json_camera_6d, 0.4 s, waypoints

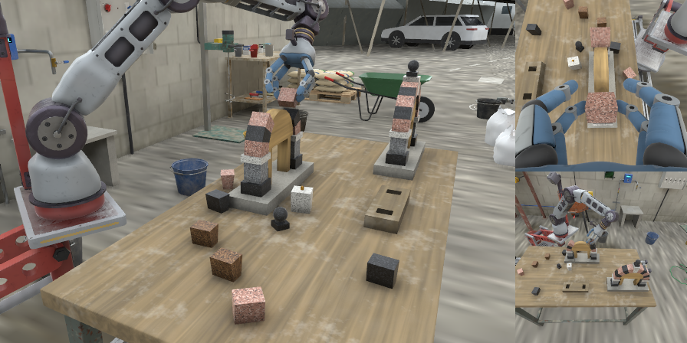R 77 -207 1065, -27 93 -24, -90 -16 41, 66, tips 18 -41 146, 18 41 146, -18 28 146, -18 -28 146. Base. Camera 423, 0 -94 -35
{"arm": {"position": [0.077, -0.207, 1.065], "rotation": [-0.350, -0.324, -0.879, -0.896, -0.157, 0.414], "gripper": 0.066, "thumb": [0.018, -0.041, 0.146], "index": [0.018, 0.041, 0.146], "middle": [-0.018, 0.028, 0.146], "ring": [-0.018, -0.028, 0.146]}, "base": [0.000, 0.000, 0.000]}

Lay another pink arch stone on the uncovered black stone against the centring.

{"arm": {"position": [0.077, -0.201, 1.067], "rotation": [-0.351, -0.314, -0.882, -0.896, -0.162, 0.414], "gripper": 0.066, "thumb": [0.018, -0.041, 0.147], "index": [0.018, 0.040, 0.146], "middle": [-0.018, 0.012, 0.141], "ring": [-0.018, -0.012, 0.141]}, "base": [0.000, 0.000, 0.000]}
